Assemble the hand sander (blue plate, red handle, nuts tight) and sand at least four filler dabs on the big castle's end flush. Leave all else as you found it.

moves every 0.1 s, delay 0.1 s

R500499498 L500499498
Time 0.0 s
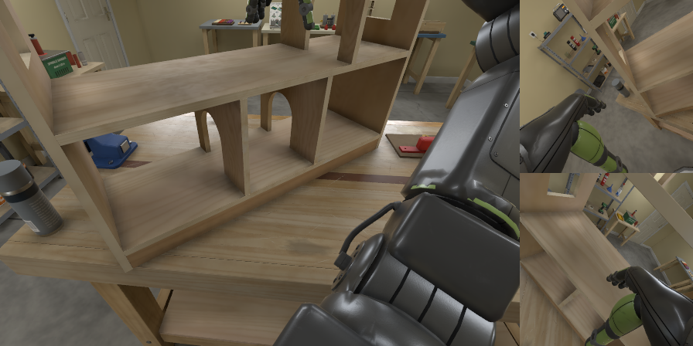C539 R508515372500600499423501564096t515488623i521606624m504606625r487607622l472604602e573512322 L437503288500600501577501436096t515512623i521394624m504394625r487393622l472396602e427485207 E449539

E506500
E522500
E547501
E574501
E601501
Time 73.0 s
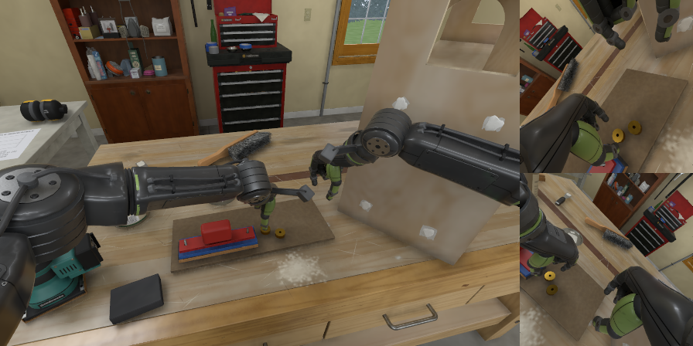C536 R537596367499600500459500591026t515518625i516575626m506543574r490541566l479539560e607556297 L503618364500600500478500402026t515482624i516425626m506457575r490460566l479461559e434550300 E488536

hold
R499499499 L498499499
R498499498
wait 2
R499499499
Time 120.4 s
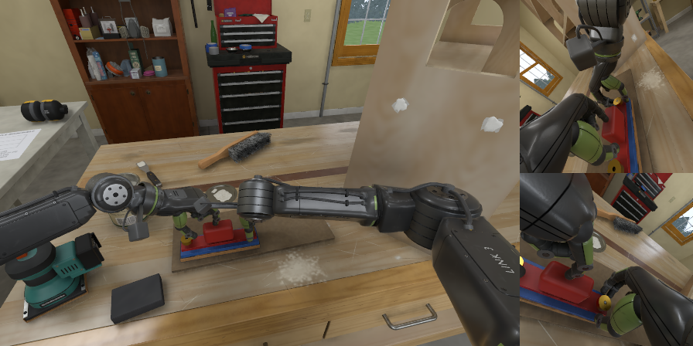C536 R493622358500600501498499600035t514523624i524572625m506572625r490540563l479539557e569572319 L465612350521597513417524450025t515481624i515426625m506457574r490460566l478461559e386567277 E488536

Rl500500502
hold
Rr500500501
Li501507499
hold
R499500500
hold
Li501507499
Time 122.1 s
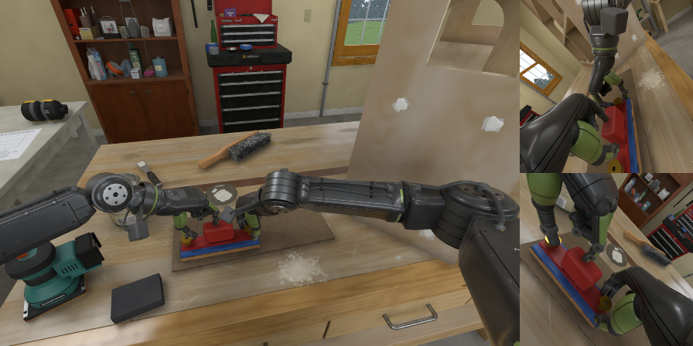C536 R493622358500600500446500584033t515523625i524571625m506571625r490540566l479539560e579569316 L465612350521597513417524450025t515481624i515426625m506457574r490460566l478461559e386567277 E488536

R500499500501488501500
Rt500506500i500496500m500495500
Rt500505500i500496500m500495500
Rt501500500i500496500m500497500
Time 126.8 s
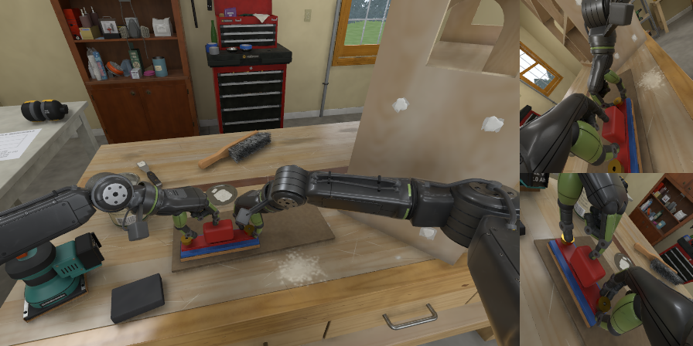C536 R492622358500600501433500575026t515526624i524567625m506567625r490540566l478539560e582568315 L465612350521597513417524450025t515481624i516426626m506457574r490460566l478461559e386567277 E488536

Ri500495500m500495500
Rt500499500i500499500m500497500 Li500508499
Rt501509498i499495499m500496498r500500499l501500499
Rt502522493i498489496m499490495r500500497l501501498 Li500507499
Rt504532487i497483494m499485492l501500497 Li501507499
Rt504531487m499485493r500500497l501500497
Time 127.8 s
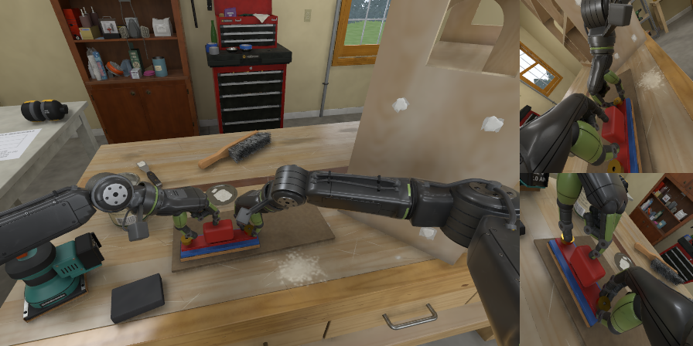C536 R493622358500600500434500575018t515530624i523564625m507563625r490540561l480539555e582568315 L465612350521597512417524450025t515481624i515426625m506457574r490460566l478461559e386567277 E488536

R499500498500515500500t504531487r500501497l500500498
R499500498499523500500
R500500498499529500500
R500500499499532499500t509531487i498483494m498483492r499501498l500501499
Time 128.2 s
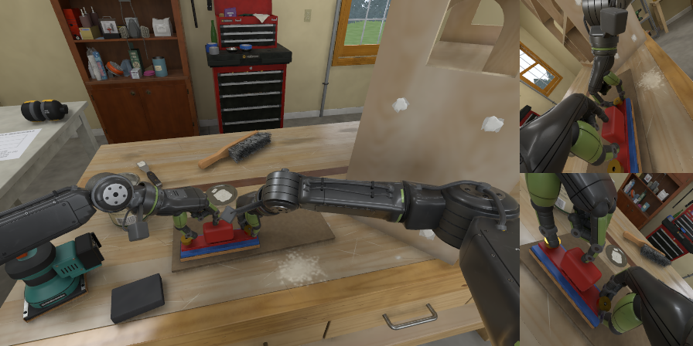C536 R492622358499600500456500590018t510531623i523563625m508564625r491541558l479539553e579569316 L466612350521597512417524450025t515481624i515426625m506457574r490460566l478461559e386567277 E488536

R500500499499531499500e477502507
R501500499500525499500t515530488i498485495m498481492l500501499
R502500499500518499500t518530488i497487495m498481491r500501499l500501499
R502500499t520530487m498480491
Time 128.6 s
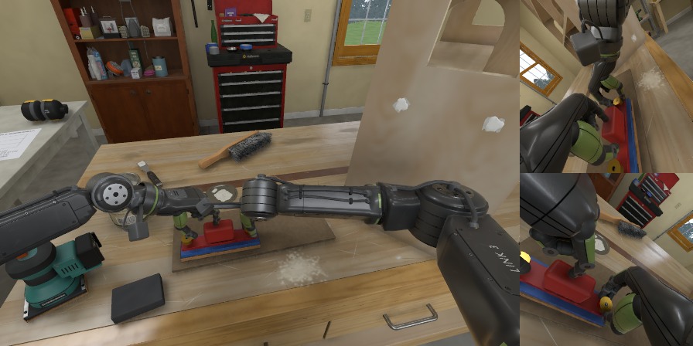C536 R492622358500600501495499600015t504532622i525559625m508565626r490541557l478540552e571571318 L466612350521597512417524450025t515481624i515426625m506457574r490460566l478461559e387567277 E488536

Rt522531487r500502499l500501499
hold
Rt523531487i497487495
Rt514521494i497491497m498486495
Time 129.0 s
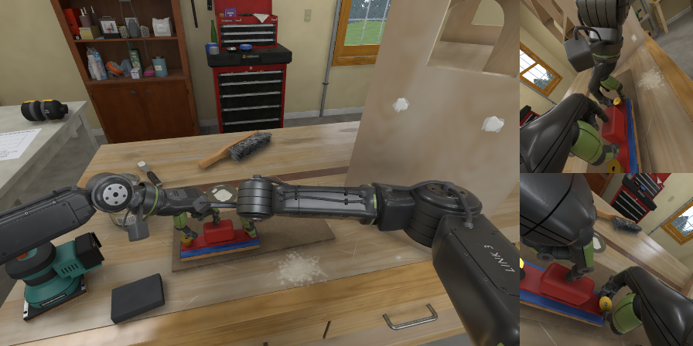C536 R492622358500600501499499600016t505532622i525560625m508565626r490543556l478542551e569571319 L466612350521597512417524450025t515481624i515426625m506457574r490460566l478461559e386567277 E488536

Rt504505499i499498499m499497499r500499500
Rt499499500i500501500m500501500 Li501507500
Rt500497500i500503500m500503500
Rt502493500i500507500m500506500r500500501l500499501
Rt508491501i500509500m499507499r500498503
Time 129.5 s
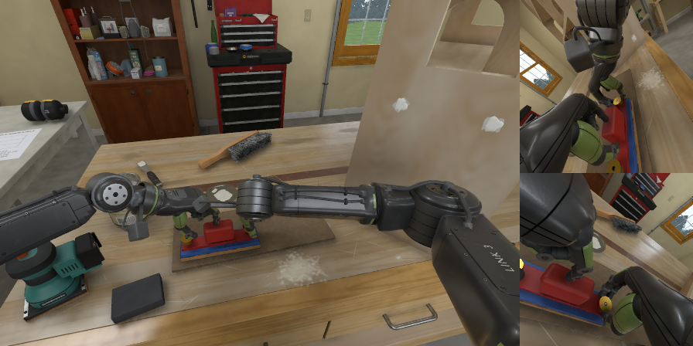C536 R492622358500600501500499600021t503529622i525563625m508568626r490542556l478542551e569571319 L466612350521597512417524450025t515481624i515425626m506457574r490460566l478461559e387567277 E488536

R501500500500501500500t509494501i499509500m499507499r500499506l501498505
Rt508498501i499504500r500499504l501499504 Li501508499
Rt504500501i499500500m499499500r500500503
Rt502500501m500497501r500500502l500500504
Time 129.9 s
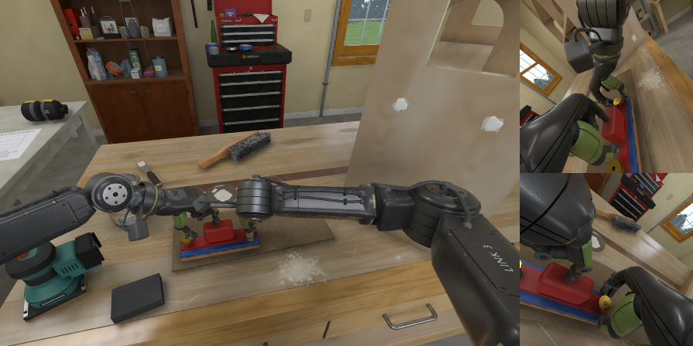C536 R493622358500600500501500600036t513522624i524572625m507575625r490541561l478540555e569571319 L465612350521597512417524450025t515481624i515426625m506457574r490460566l478461559e386567277 E488536

Rm500496501r500500502
Rt501500500m500498500r500500502l501500504
Rr500500502l501500502
R500499499500497500500r500500502
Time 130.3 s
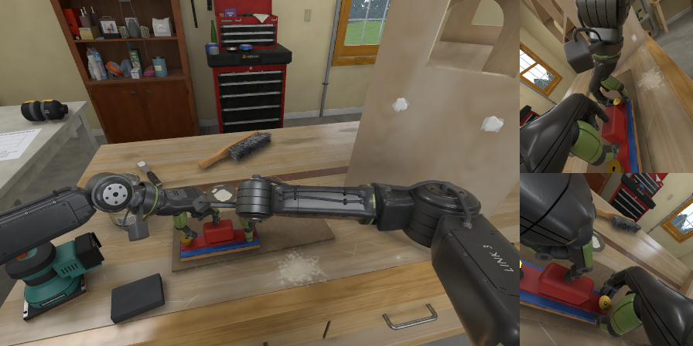C536 R493622358500600500501500600033t514522624i524571625m506571625r490541564l479539559e569571319 L466612350521597512417524450025t515481624i515426625m506457574r490460566l478461559e386567277 E488536

R500499499500488500500r500500502
R500499500500477500500
R501499500500464500500e527493493
R501499500500458501500
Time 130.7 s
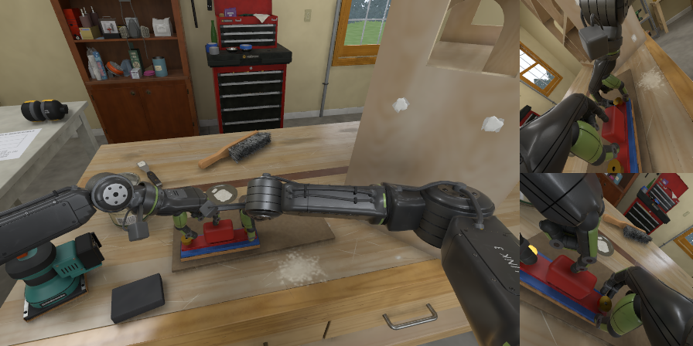C536 R492622358501600500476500597033t515522624i524571625m506571625r490541566l479539560e573571318 L466612350521597512417524450025t515481624i515426625m506457574r490460566l478461559e386567277 E488536

R501498501501464501500
R501498501501475501500t500504500i500496500m500495500
R500499500500488501500
Rt500504500i500496500m500495500 Li500507500
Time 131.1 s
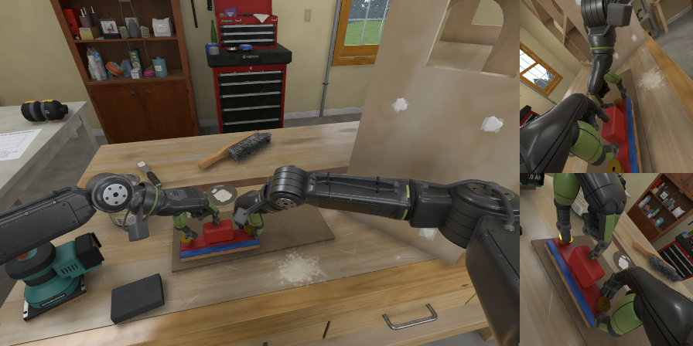C536 R493622358500600500434500575029t515524624i524569625m506569625r490541566l479539560e581568315 L465612350521597512417524450025t515481624i515426625m506457574r490460566l478461559e386567277 E488536

R500500499500500500500t500504500i500496500m500495500
Rt500504500i500496500m500495500
Rt500504500i500496500m500500499
Rt500502500i499500500m500498499 Li501506500
Rt502515496i499494498m500492497r500500498l500500498
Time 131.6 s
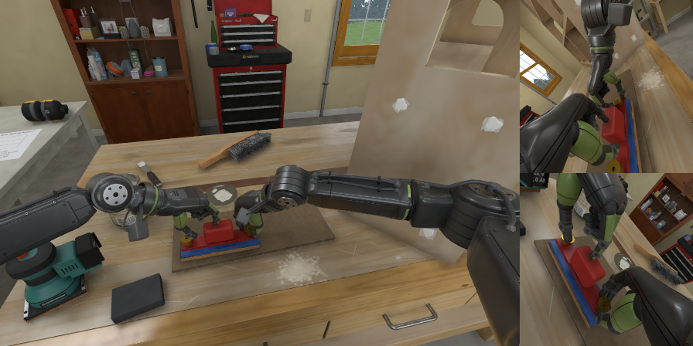C536 R492622358500600500434500575022t515528625i524564625m506565625r490541566l479539560e582568315 L466612350521597512417524450025t515481624i515426626m506457574r490460566l478461559e386567277 E488536

Rt503524491i498489496m499487495r500500497 Li501506499
Rl501500497
Rt502523492i498489497m499487495r500500497
Rt503524491i498488496m500486495r500500497l501500497
R500499500500502500500t503528490i498486496m500485494
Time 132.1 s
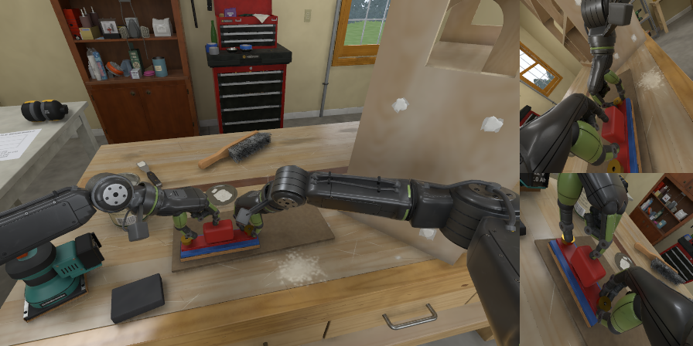C536 R492622358500600500434500575019t515530624i524564625m505564625r490541563l479539557e581569315 L465612350521597512417524450025t515481624i515426625m506457574r490460566l478461559e386567277 E488536

R500499500500508500500t504531487i498485495m500484493r500500497l500500498
R500500500500515500500l500500498
R500500499499524499500m500483493r500501497l500500498e487500505
R500500499499530499500t506531487l500501498
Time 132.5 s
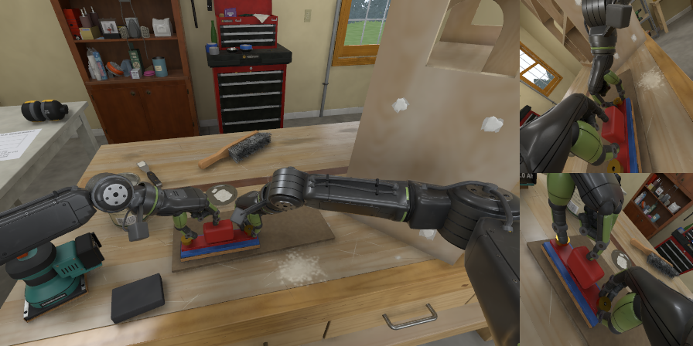C536 R492622358500600500443499582018t513530624i525562625m506563625r490540559l479540554e581569316 L465612350521597512417524450025t515481624i515426625m506457574r490460566l478461559e386567277 E488536

R500500500500532499500
R500500499500531500500t511531487m498482492r499501499l500501499
R500500500499525500500 Li501507500
R501500500499518500500t517531487m498481491r499501499l500501499
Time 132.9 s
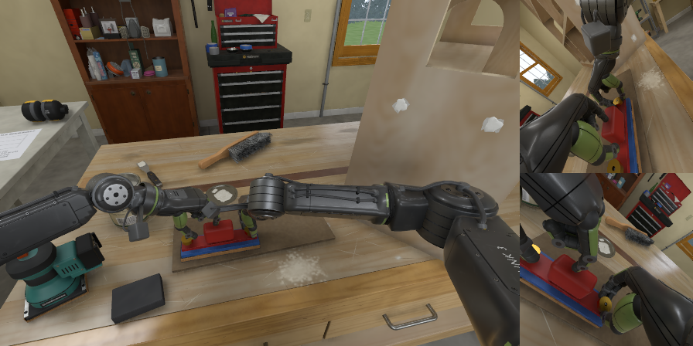C536 R492622358500600501484499599016t506531623i525561624m507564626r490541557l479541552e573571318 L466612350521597512417524450025t515481624i515425625m506457574r490460566l478461559e387567277 E488536

hold
Rt521531487r500501499
R501500499
Rt522531486i496488495
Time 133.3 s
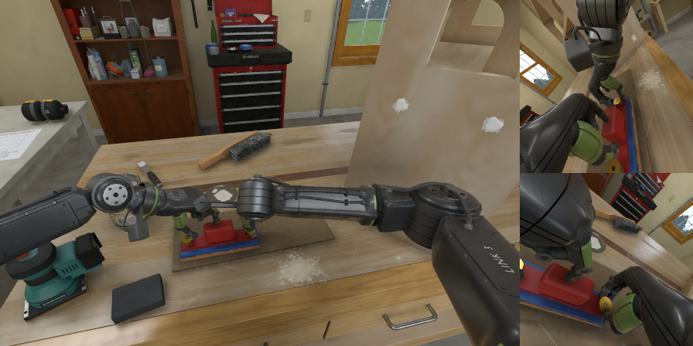C536 R492622358500600500499500600015t504532623i525560624m505564626r490542556l478542551e569572319 L466612350521597512417524450025t515481624i515425626m506457574r490460566l478461559e387567277 E488536

R499500499500501500500t514521493i497491497m500489495
Rt502505499i499496499m501498499
Rt498498500i500499500m500503501
Rt499496500i500502500m500505501
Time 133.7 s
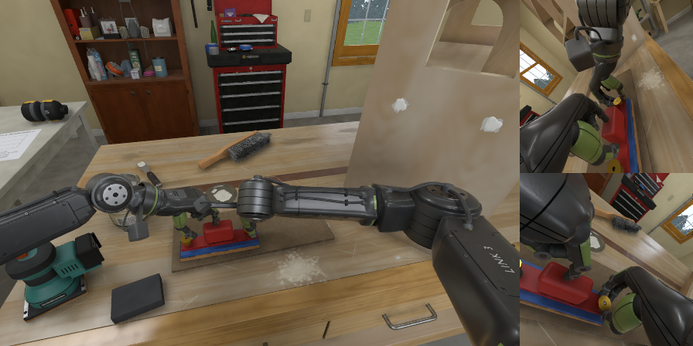C536 R493622358500600501500499600016t506532623i525563625m505563625r490543556l478542551e569572319 L465612350521597513417524450025t515481624i515426626m506457574r490460566l478461559e386567277 E488536

Rt501492500i500506500m500507500r500499501l500500501
Rt507491501i500508500m501509500r500499504
Rt508494502i498508500m502509500l501498505
Rt507498501i498503500r500499507l500499503
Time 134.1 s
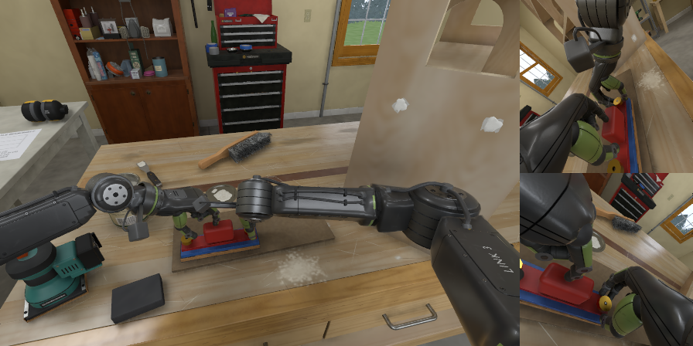C536 R492622358500600500500500600029t507525623i526568625m505569625r490542557l478542552e569572319 L465612350521597513417524450025t515481624i515426626m506457574r490460566l478461559e386567277 E488536

R500499500m501502500l501497504
Rt502501500m500497500r500499505l501498503 Li500507499
Rr500500502l501499503
Rt501500500m500497500r500500502
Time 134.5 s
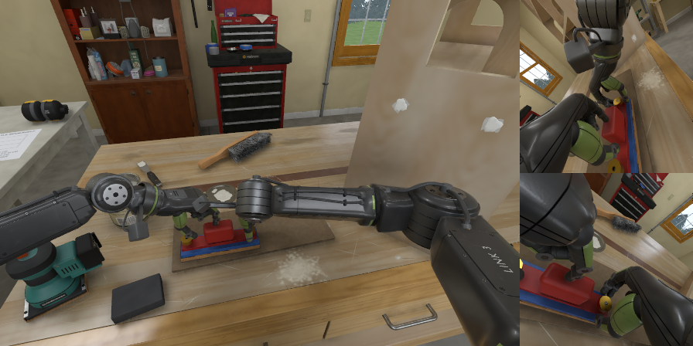C536 R492622358500600500501500600035t514523624i524571625m507574625r490540564l479538557e569572319 L466612350521597512417524450025t515481624i515426626m506457574r490460566l478461559e386567277 E488536

hold
R500499500500497500500l500500501
R500499500500488500500e508495499 Li501506499
R501499499500477500500
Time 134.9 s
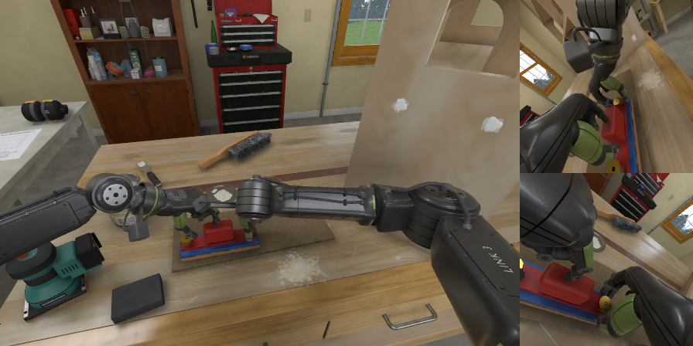C536 R492622358500600500499500600033t514523624i524571625m506571625r490540566l479539559e569572319 L466612350521597512417524450025t515481624i515426625m506457574r490460566l478461559e386567277 E488536

R501499499500464500500
R501499500501458501500
R501498501501464501500e519493494
R501498501501475501500t500504500i500496500m500495500 Li501507500
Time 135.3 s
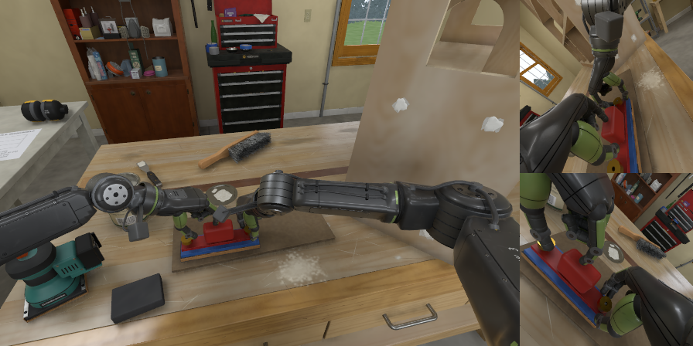C536 R492622358500600500453500588033t515523624i524571625m506571625r490540566l479538559e578570316 L466612350521597512417524450025t515481624i515426625m506457574r490460566l478461559e386567277 E488536

R500499500501488501500
Rm500495500
Rt500503500i500496500m500495500
Rt500503500m500499500
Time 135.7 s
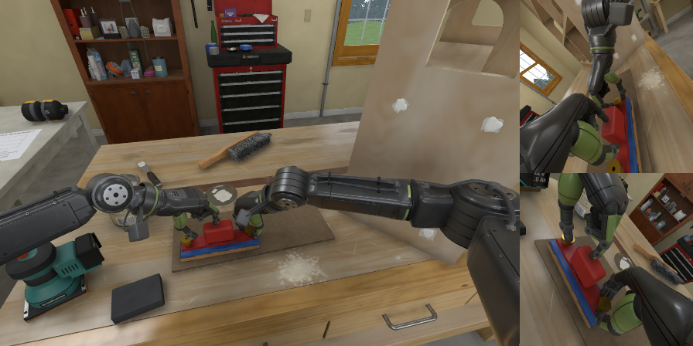C536 R492622358500600501434499575026t515526624i524567625m506566625r490540566l479538559e582568315 L465612350521597512417524450025t515481624i515426625m506457574r490460566l478461559e386567277 E488536

Rt500503500i500496500 Li501507500
Rt500499500i500496500
Rt501507498i500497499m500495498r500500499l500501500
Rt502518495i499493498m499489496r500500497l500501498
Rt503524492i498490496m499487495l501500497
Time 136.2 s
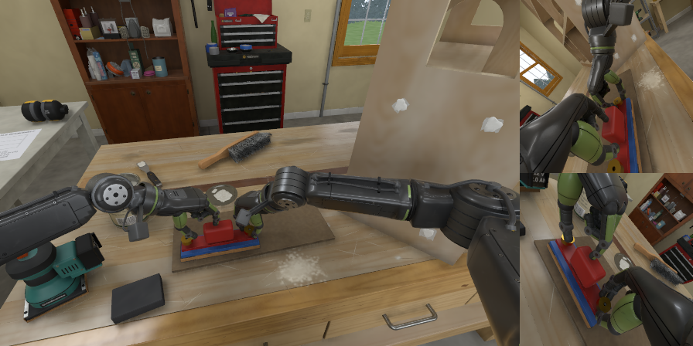C536 R492622358500600501434499575021t515528624i524564625m507565625r490540566l479539559e582568315 L466612350521597512417524450025t515481624i515426626m506457574r490460566l478461559e386567277 E488536

Rr500500497l501501497
Rt502523492i498490496m500488495r500500497l501501497
R500499500500502500500t503524492i498489497m500487495r500500497
R500499500499508500500t503526490i498488496m500486494r500500497l500500498
